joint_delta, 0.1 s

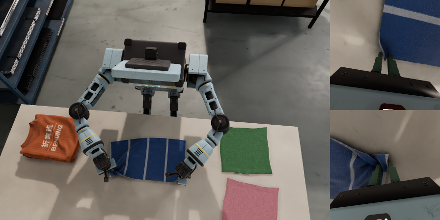R joints 110 32 -93 71 -93 82 -171, 610 -228 848, 0 0 -100, 51 -86 0, 22. L joints 115 29 -103 71 94 -77 -49, 610 212 847, -1 -1 -100, -100 1 1, 16. Torso joints 407. Base. Camera 962 189 2418, -45 -7 -89, -11 99 -3

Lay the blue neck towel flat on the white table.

R500499501491504505516517 L509492483486514509492513 B500500500
